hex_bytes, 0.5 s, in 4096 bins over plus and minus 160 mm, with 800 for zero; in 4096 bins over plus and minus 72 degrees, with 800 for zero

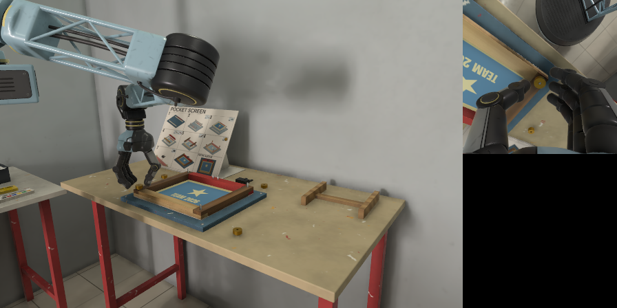R -324 358 1082, -3 100 0, -100 -3 7, 35, tips 0 -30 176, 30 27 178, 0 28 178, -30 27 178. Camera 433, -1 25 97, 100 2 0

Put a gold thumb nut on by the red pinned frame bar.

7547F37208197F848FC66800800800800800800800800800800800800
